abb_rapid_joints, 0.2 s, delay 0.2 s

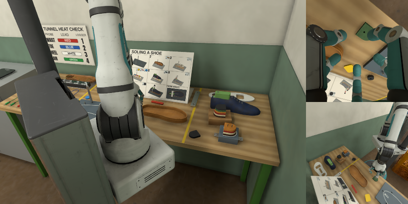R joints -61 15 131 -1 30 -42, 260 356 115, 5 6 -100, -24 97 5, 67, tips 0 -41 147, 39 -13 147, 24 34 147, -24 34 147, -39 -13 147. Torso joints 680. Camera -105 -439 692, 44 71 -54, 82 -57 -8
MoveAbsJ [-60.9,14.8,130.9,-1.3,30.0,-41.9], vmax, fine, tool0;
g_MoveTo 66.8;
Set_thumb [0.0,-41.2,146.5];
Set_index [39.5,-13.0,146.5];
Set_middle [24.3,33.5,146.8];
Set_ring [-24.3,33.7,146.7];
Set_little [-39.1,-12.9,146.7];
Set_torso [680.3];

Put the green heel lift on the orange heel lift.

MoveAbsJ [-64.5,26.6,125.2,-0.1,27.8,-44.6], vmax, fine, tool0;
g_MoveTo 66.9;
Set_thumb [0.0,-41.1,146.5];
Set_index [39.6,-13.1,146.3];
Set_middle [24.1,33.2,146.7];
Set_ring [-24.3,33.5,146.4];
Set_little [-39.2,-13.0,146.6];
